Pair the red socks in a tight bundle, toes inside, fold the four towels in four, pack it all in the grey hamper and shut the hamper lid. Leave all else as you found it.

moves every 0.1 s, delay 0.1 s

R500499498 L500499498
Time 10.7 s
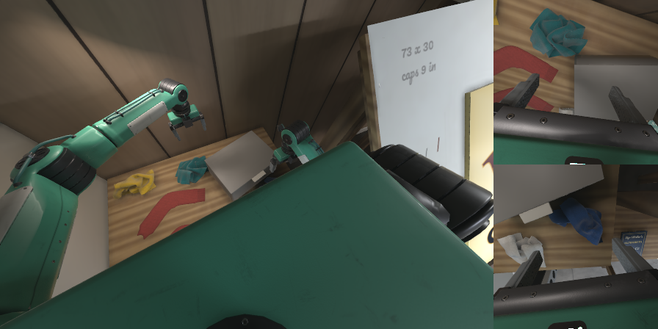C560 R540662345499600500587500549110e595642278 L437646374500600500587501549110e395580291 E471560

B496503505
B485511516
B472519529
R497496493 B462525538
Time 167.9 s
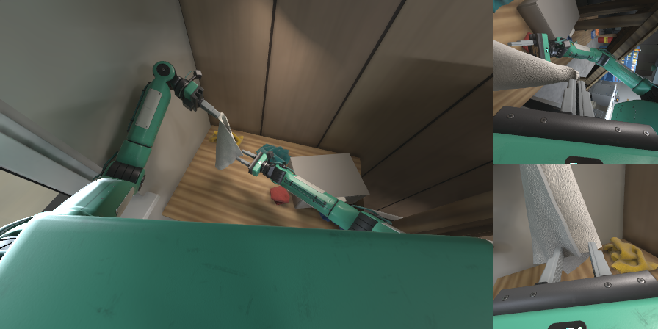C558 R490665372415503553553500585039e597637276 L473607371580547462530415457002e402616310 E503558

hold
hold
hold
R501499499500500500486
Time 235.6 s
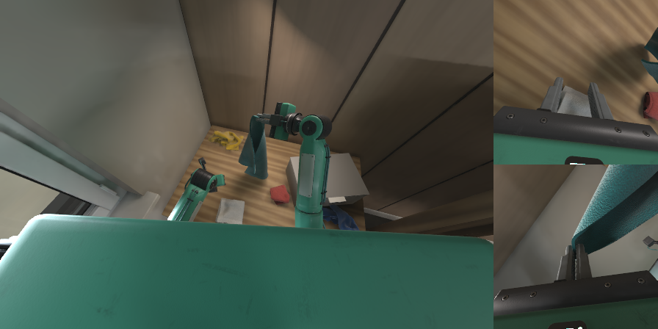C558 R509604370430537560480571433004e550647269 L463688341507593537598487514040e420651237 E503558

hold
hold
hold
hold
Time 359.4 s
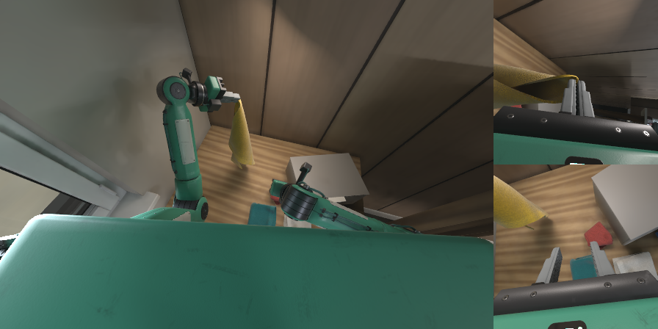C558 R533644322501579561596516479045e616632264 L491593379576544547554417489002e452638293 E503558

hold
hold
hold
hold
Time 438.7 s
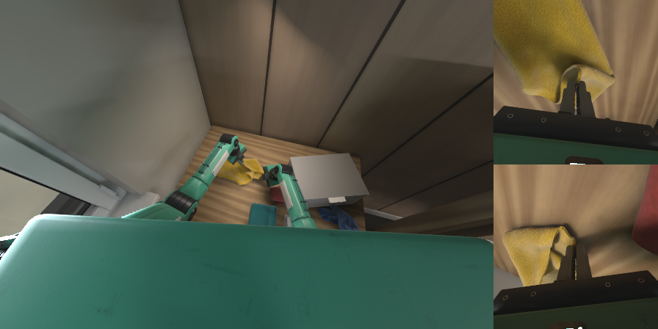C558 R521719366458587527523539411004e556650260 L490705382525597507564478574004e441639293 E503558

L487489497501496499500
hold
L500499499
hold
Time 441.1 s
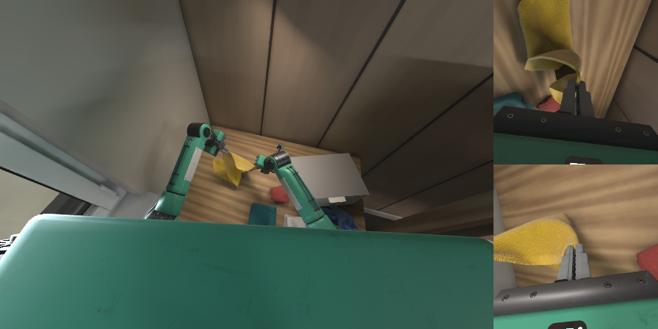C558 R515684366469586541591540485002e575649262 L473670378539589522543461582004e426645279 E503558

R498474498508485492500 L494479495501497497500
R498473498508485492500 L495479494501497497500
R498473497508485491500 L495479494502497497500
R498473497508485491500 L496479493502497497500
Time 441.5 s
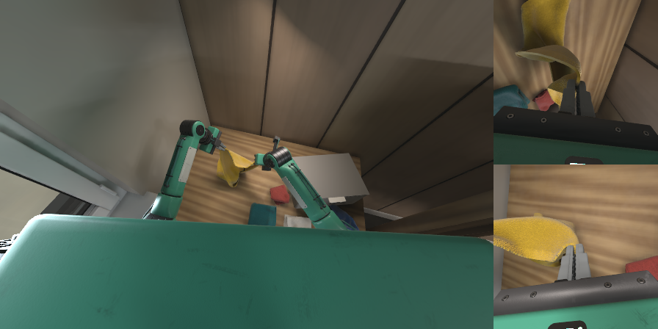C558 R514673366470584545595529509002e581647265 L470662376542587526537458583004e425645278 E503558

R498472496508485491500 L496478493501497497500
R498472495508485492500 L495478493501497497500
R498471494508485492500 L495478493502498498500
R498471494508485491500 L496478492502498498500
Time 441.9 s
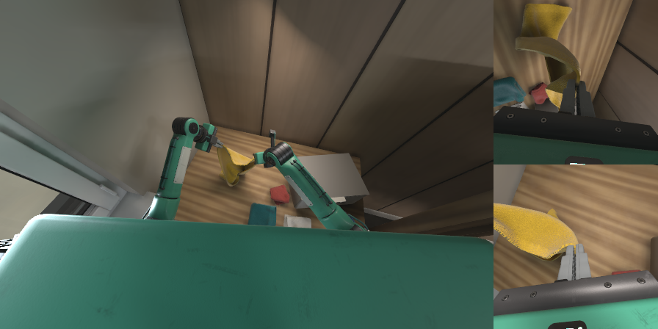C558 R513662365471582549594514532002e587644270 L469653374545584530532454583004e424646276 E503558

R498471493508485491500 L496477491502498498500
R497472492507485491500 L496477490501497497500
R498471492507485491500 L496477490501497497500
R498470492508485491500 L496478491502498497500
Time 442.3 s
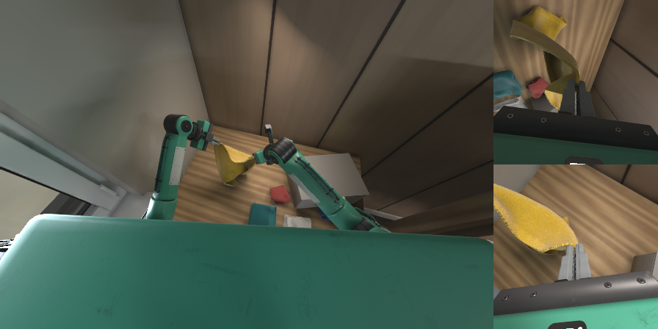C558 R512650362470580552586498552002e593640275 L467644371546582533527451583004e424646275 E503558

R498471491508485491500 L496478490502498498500
R497471490508485491500 L496477490502498498500
R498472490508485491500 L497476489502498498500
R498472490507485491500 L497477489502498498500
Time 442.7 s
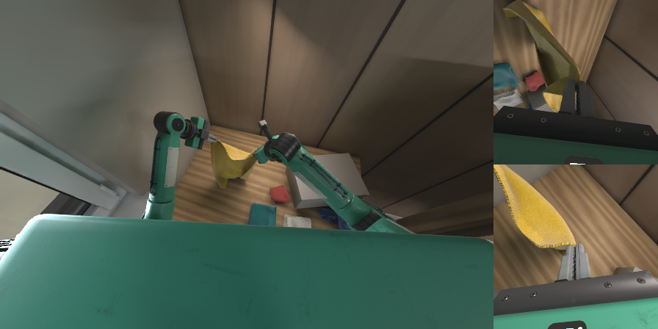C558 R511638359470578555571481567002e598635282 L465635367548580537523448583004e424646274 E503558

R498472490507486490500 L497477488501498498500
R497473489508486489500 L496477488502499498500
R497473488508486489500 L496477487502499498500e488497503
R497473486507486490500 L497478486502499498500e477495503
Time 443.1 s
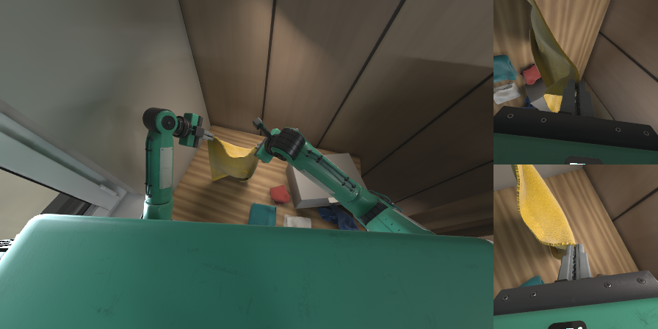C558 R510627355469576557552464577002e601629289 L463626363549577540519446582004e424646274 E503558

R497473485507486490500 L497477486502499498500e473493504
R497474485508486489500 L497477485502499498500e474492505
R497474485508486489500 L497477485502499498500e473491505
R497476486507487490500 L497479486502499498500e475491504
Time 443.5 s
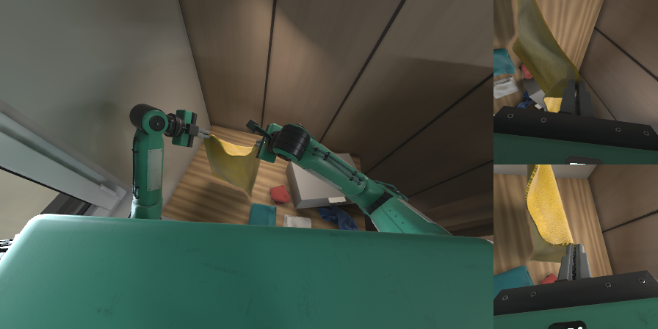C558 R509617349469574559530449580002e604622296 L462617358550575543516443580004e414644275 E503558

R498484490504491494500 L498486490e484494503
hold
hold
hold
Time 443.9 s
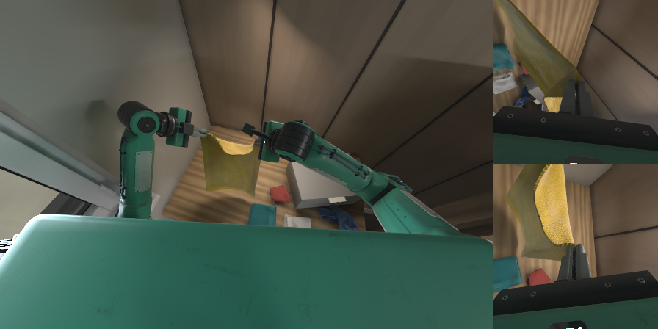C558 R508610345468573560514441580002e605618301 L461611354551573545515441580004e407641276 E503558

R501499499
hold
R500498499
R500498500
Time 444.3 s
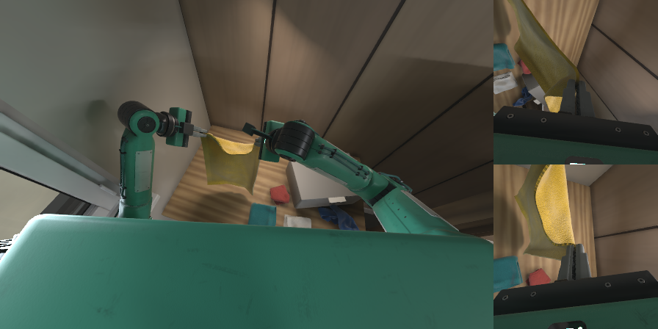C558 R508610346468573560515442580002e604618300 L461611354551573545515441580004e407641276 E503558

hold
hold
hold
hold
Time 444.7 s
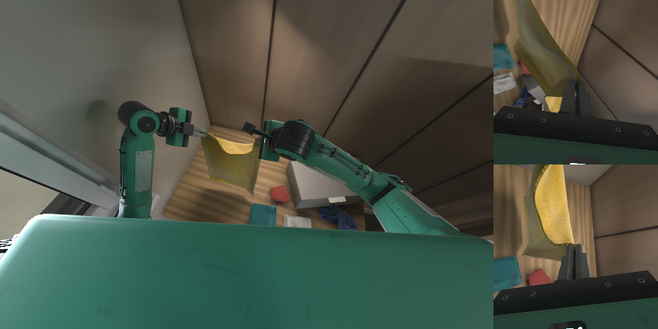C558 R508610346468573560515442580002e604617301 L461611354551573545515441580004e407641276 E503558

hold
hold
hold
hold
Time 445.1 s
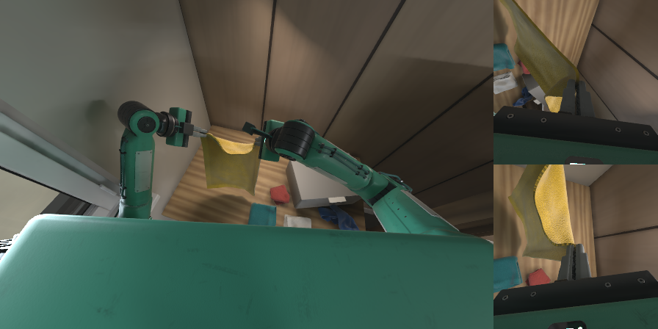C558 R508610346468573560515442580002e604617301 L461611354551573545515441580004e407641276 E503558

hold
hold
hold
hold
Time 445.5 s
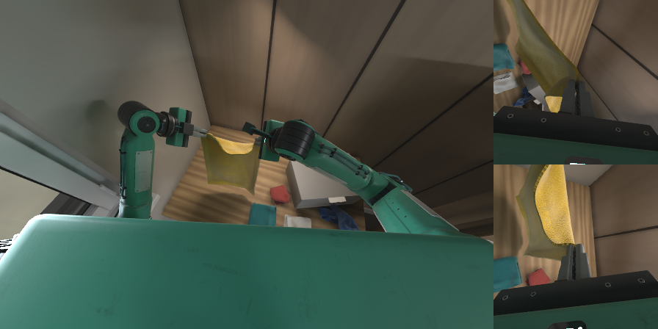C558 R508610346468573560515442580002e604617301 L461611354551573545515441580004e407641276 E503558

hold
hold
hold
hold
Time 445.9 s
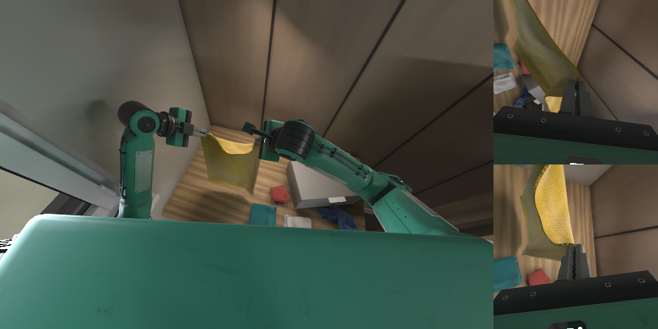C558 R508610346468573560515442580002e604617301 L461611354551573545515441580004e407641276 E503558

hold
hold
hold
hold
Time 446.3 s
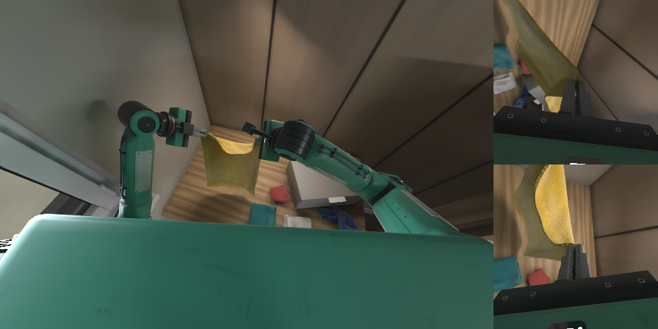C558 R508610346468573560515442580002e604617301 L461611354551573545515441580004e407641276 E503558

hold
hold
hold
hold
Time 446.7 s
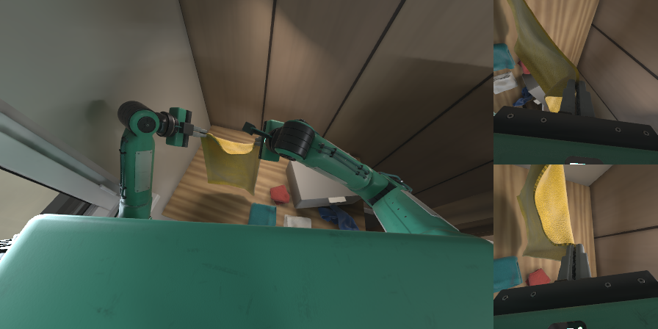C558 R508610346468573560515442580002e604617301 L461611354551573545515441580004e407641276 E503558

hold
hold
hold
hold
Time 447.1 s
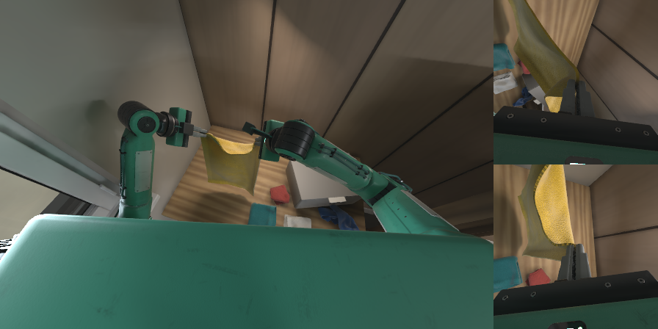C558 R508610346468573560515442580002e604617301 L461611354551573545515441580004e407641276 E503558

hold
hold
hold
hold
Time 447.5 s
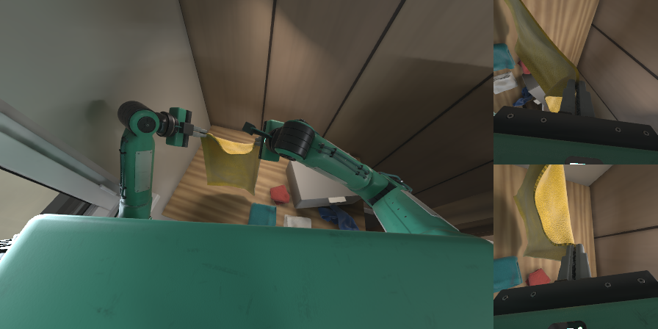C558 R508610346468573560515442580002e604617301 L461611354551573545515441580004e407641276 E503558

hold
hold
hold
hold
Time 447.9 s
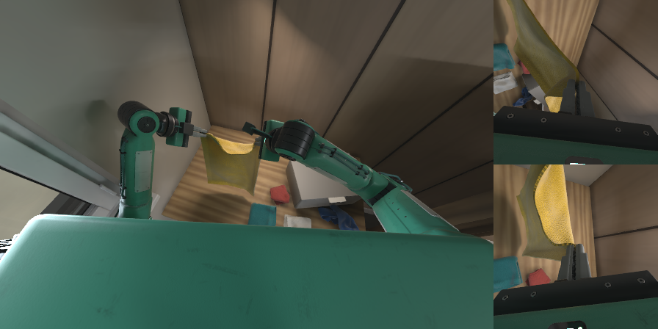C558 R508610346468573560515442580002e604617301 L461611354551573545515441580004e407641276 E503558

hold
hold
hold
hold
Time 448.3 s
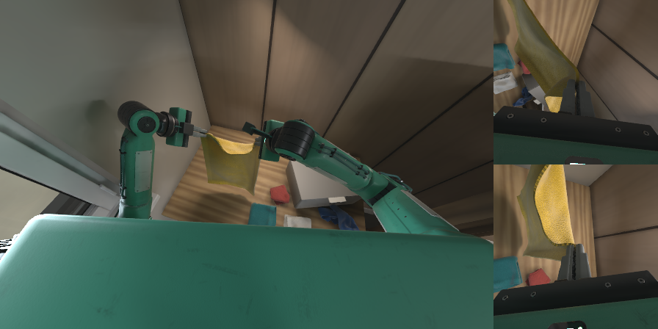C558 R508610346468573560515442580002e604617301 L461611354551573545515441580004e407641276 E503558

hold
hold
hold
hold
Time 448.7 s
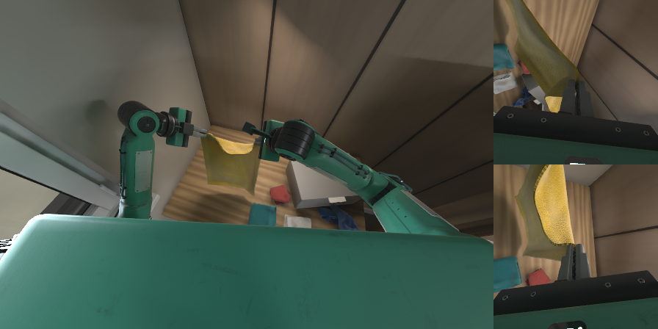C558 R508610346468573560515442580002e604617301 L461611354551573545515441580004e407641276 E503558

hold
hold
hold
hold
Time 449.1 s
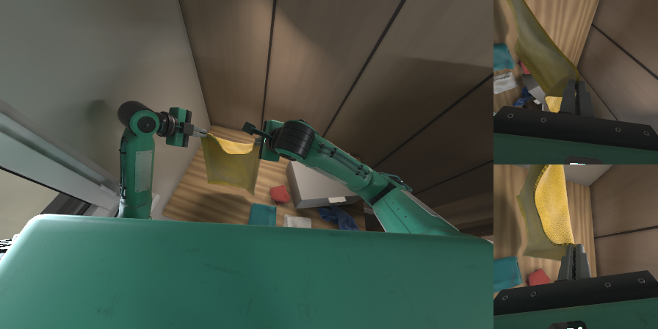C558 R508610346468573560515442580002e604617301 L461611354551573545515441580004e407641276 E503558

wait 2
Le514504501
L500498499e526507501
Le530508501
L501499499
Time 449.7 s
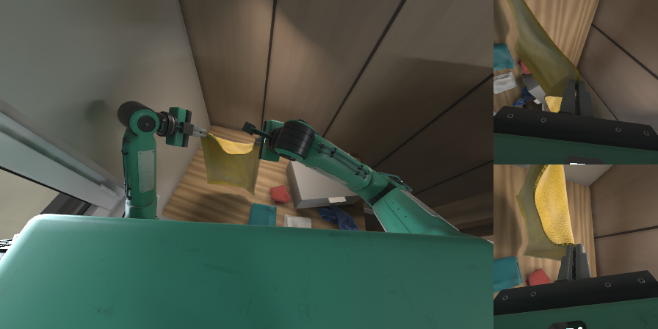C558 R508610346468573560515442580002e604617301 L461611354551573545515441580004e412643276 E503558

hold
hold
hold
hold
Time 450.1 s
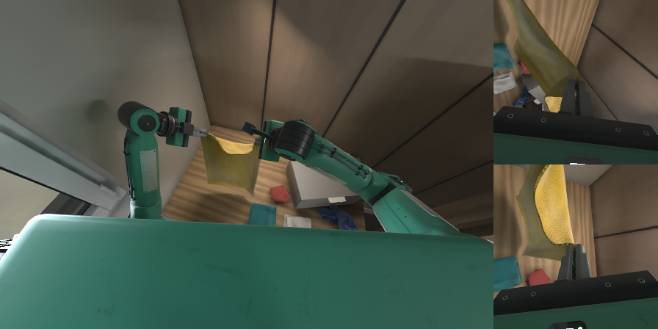C558 R508610346468573560515442580002e604617301 L461611354551573545515441580004e416644276 E503558

hold
hold
hold
hold
hold
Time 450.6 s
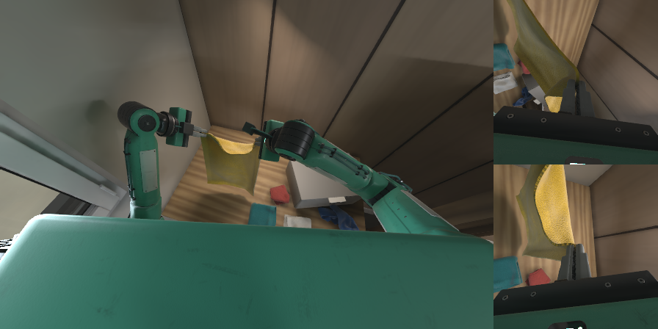C558 R508610346468573560515442580002e604617301 L461611354551573545515441580004e416644276 E503558

R500507494 L493507496500499501500e487500492
R501514490 L486514493500499502500e472498483
R501517489499500499500 L483517493499498502500e464496480
R501516491 L485515494499498502500e467493483
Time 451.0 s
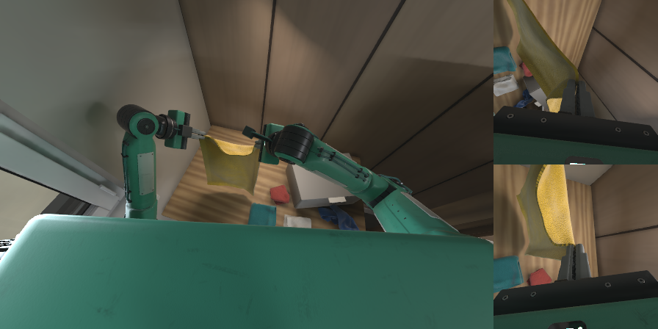C558 R508613344468574560515442580002e605619298 L459614353549574545515442580004e410644272 E503558

R501516494499500499500 L487515497499498502500e477496486
R502515497499500500500 L490515499500499502500
R502513498498500500500 L494513500500499503500
R502512499 L496512500499498503500
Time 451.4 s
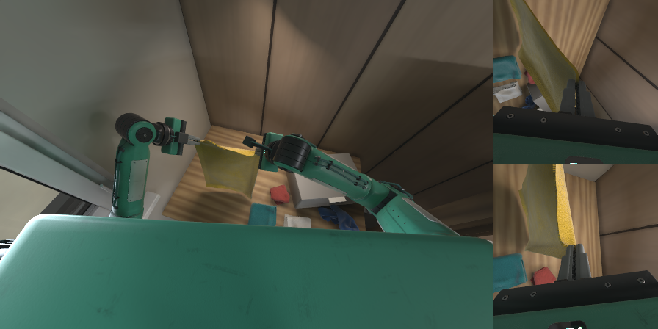C558 R509620342469575559515443581002e607621295 L453621353546576545514443581004e401642266 E503558

R502510502499500500500 L499510503499498502500
R503510508498500500500 L501509508499499501500
R505508518 L503508518498500501500
R506508525498500500500 L504507526498500501500
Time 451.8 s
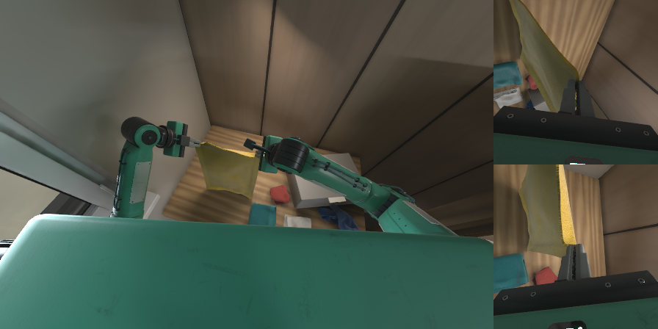C558 R509624344469576557515445582002e608622293 L452626354543578545515445582004e401643265 E503558

R507508529497500500500 L506507529497500501500
R507508529497500501500 L506508529497499500500
R506508529497500501500 L506508529497499500500
R506510529496500501500 L505509529496500501500
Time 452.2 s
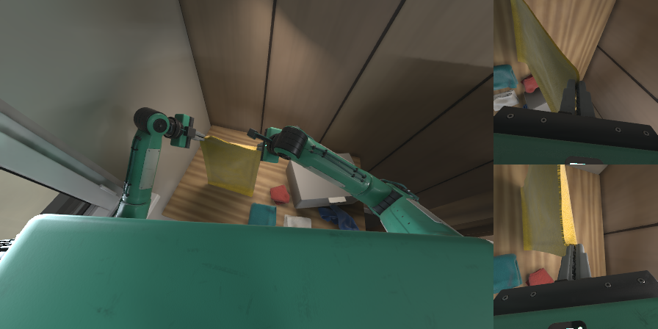C558 R512628355468578554515448584002e609620294 L454629366543580541515449584004e404641274 E503558

R506511530496500500500 L505511530496500501500
R507514530496500500500 L506513531496500501500
R507517530496500501500 L506516530496500501500
R507519530496500501500 L506518530497499501500
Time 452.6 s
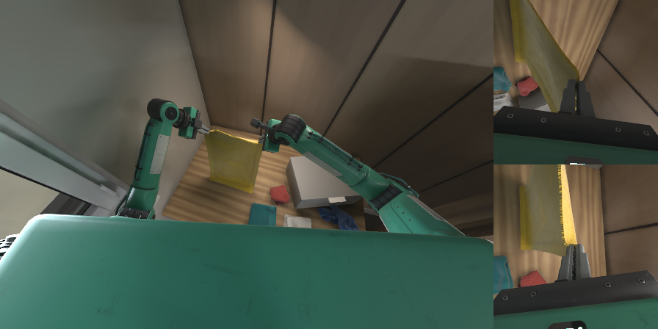C558 R514633368468581549515453587002e608618297 L457635379542583536516454587004e408638285 E503558

R507521529496500501500 L506521529497499501500
R506522528496500501500 L505523528496500501500
R506524527496500501500 L504524527496500501500
R506526527495500500500 L505525526496499501500
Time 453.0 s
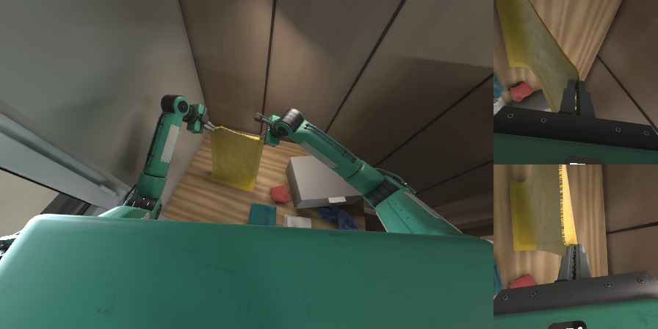C558 R516643381466583544516459590002e606617299 L459644391541586531517460590004e413635293 E503558

R506527525495500500500 L505527525496499501500
R505527524495500501500 L504527525496500501500
R505527522495501501500 L504527523496500501500
R505527521495501501500 L504527521495499501500
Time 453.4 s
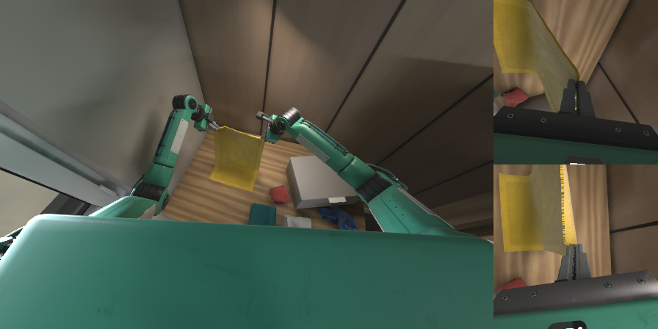C558 R518654392465586538516466593002e601617302 L461655402540588525517466592004e418631301 E503558

R504526519496500500500 L504526519496499501500
R504526518496500500500 L503525518496500501500
R504525517496500501500 L502524517496500501500
R504524516496500501500 L503524517496500501500
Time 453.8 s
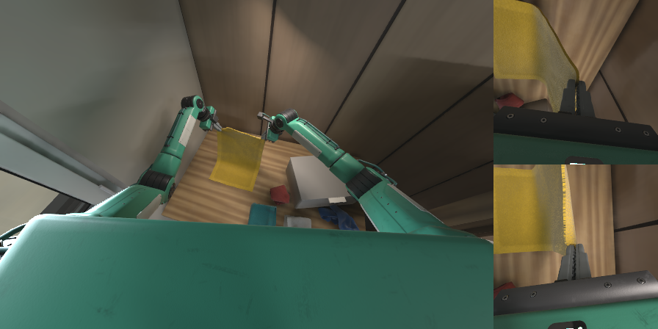C558 R520666400464588532517472595002e594617306 L463667411539590519517472595004e424625309 E503558

R503523514496500500500 L503524516496499502500
R503522512496500500500 L503521513497499502500
R502513507497501500500 L501512506498500501500
L500503500
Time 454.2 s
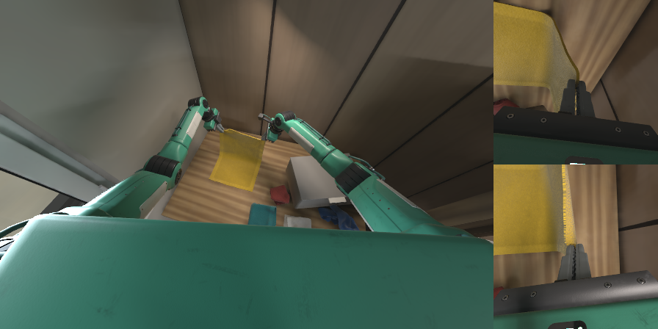C558 R521676407463589527517478596002e585616310 L464677418537592514517479596004e430617318 E503558

R500498498500500500500 L499498498
hold
R501499498
hold
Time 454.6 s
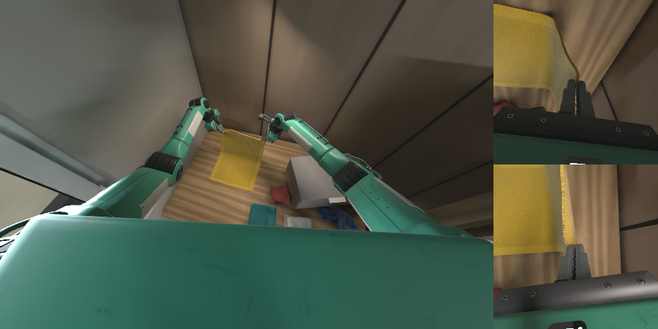C558 R521677408463589526517479596002e584616311 L464678418538592513518479596004e431615319 E503558

hold
L500498499
hold
hold
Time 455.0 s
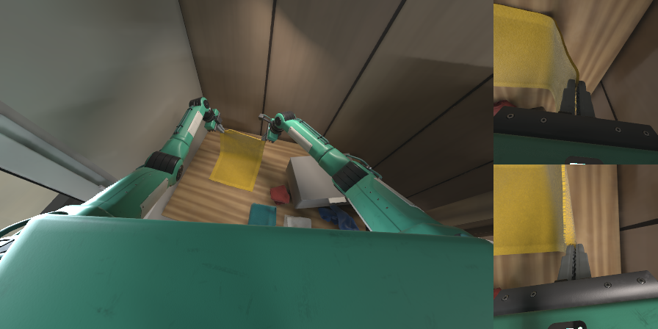C558 R521677408463589526517479596002e584616310 L464679418537592513518479596004e431615319 E503558

hold
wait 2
R499499496 L499499497
R496502486500502500500 L496501488502501501500
R493505476500503499500 L493504477503502501500
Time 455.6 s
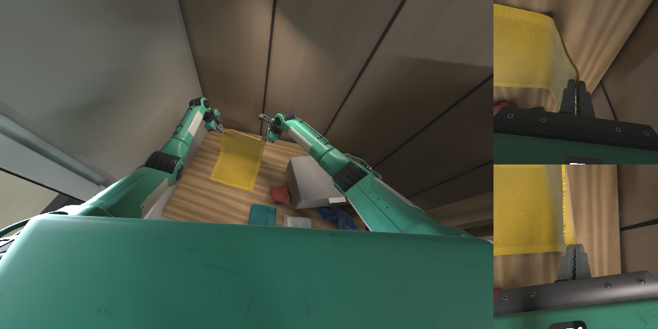C558 R521677407463589526517479596002e584616310 L464679418538592513518479596004e431615319 E503558

R491507470500504499500 L491508471503503501500
R490507469500503500500 L491508472504504501500
R491510470501503500500 L491510473504503501500e483519476
R492512472503502500500 L491511474504502500500
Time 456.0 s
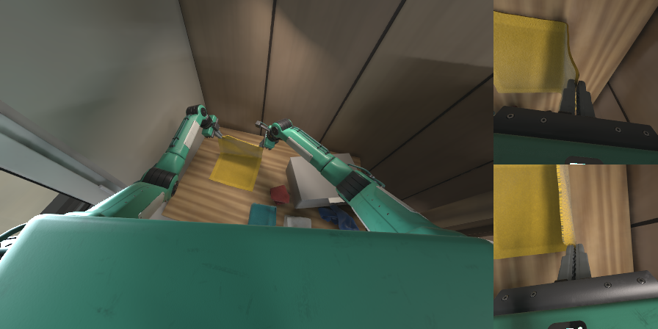C558 R518680397465589528522478595002e589621304 L461681409537592516522475594004e425626308 E503558

R491513472505501499500 L491513475505501500500
R491514472505500499500 L491514475506500499500
R492515472506500499500 L492515475506500499500
R492515473506500499500 L492516476506500499500
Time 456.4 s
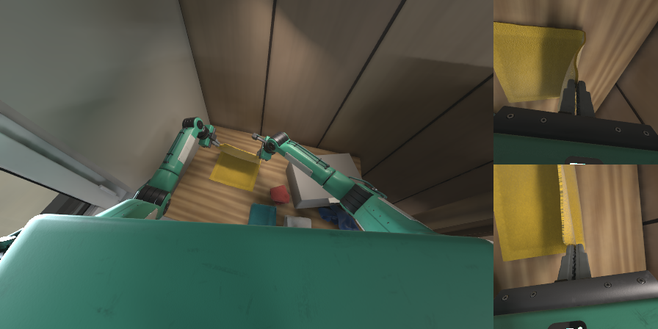C558 R514686386466588534523473593002e592628295 L458687399537590522523468592004e418635295 E503558

R492516474506500499500 L492516477506500499500
R493516476505500499500 L493516478505500499500
R493517477504500499500 L493516479504500499500
R493517477503500499500 L493517480504500500500
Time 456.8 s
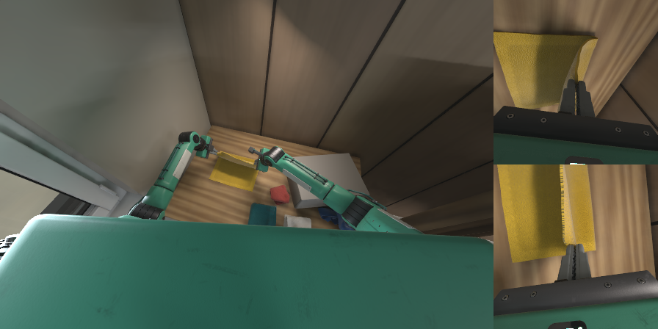C558 R511693376467585541523465591002e594633287 L455694390539588529523460589004e415641282 E503558

R493518478503501500500 L493517481503500500500
R494517479503501500500 L494517482503500499500
R495516481503500499500 L495515484503500499500
R495515482503500499500 L496515484503500500500
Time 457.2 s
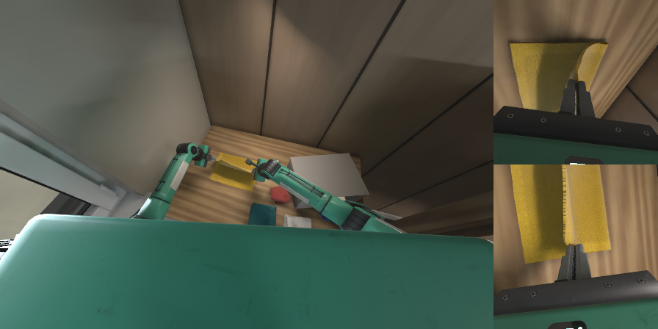C558 R508701367468584545523461589002e593638280 L452701382539586533522456587004e412644273 E503558

R495514483504500499500 L495514485504500500500
R495511483505500499500 L495514485504500499500
R496510483505500499500 L495513486504500499500
R496510485504500499500 L496513487505500500500
